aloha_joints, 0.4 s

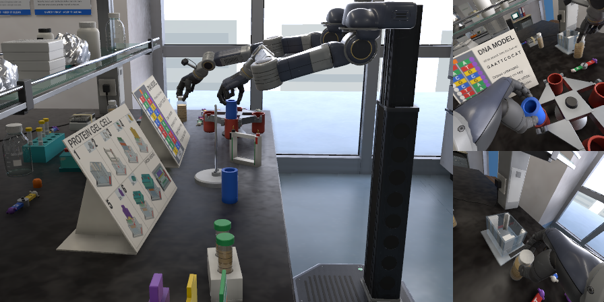R joints 34 81 -99 22 63 -39 72, 748 -505 120, 33 8 -94, 50 -86 10, 34, tips 16 22 124, 23 71 125, 6 70 125, -10 40 66, -22 39 60. L joints -1 75 -84 85 35 -76 94, 503 -153 167, 5 -30 -95, -100 -1 -5, 37, tips 14 -19 124, 22 -71 126, 4 -70 125, -10 -43 56, -22 -41 51. Torso joints 639. Base. Camera 434 1859 545, 4 -96 -28, -100 -4 0
[-0.022, 1.304, -1.471, 1.486, 0.607, -1.333, 1.646, 0.39, 0.014, -0.019, 0.124, 0.022, -0.071, 0.126, 0.004, -0.070, 0.125, -0.010, -0.043, 0.056, -0.022, -0.041, 0.051, 0.589, 1.409, -1.728, 0.384, 1.106, -0.680, 1.248, 0.35, 0.016, 0.022, 0.124, 0.023, 0.071, 0.125, 0.006, 0.070, 0.125, -0.010, 0.040, 0.066, -0.022, 0.039, 0.060, 0.639, 0.000, 0.000, 0.000]

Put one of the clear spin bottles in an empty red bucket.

[-0.018, 1.228, -1.535, 1.451, 0.527, -1.258, 1.683, 0.23, 0.018, -0.064, 0.106, 0.020, -0.045, 0.117, 0.005, -0.051, 0.117, -0.010, -0.042, 0.056, -0.021, -0.041, 0.051, 0.592, 1.409, -1.731, 0.390, 1.103, -0.681, 1.254, 0.28, 0.016, 0.032, 0.122, 0.023, 0.067, 0.125, 0.006, 0.064, 0.124, -0.010, 0.040, 0.066, -0.021, 0.039, 0.059, 0.639, 0.000, 0.000, 0.000]
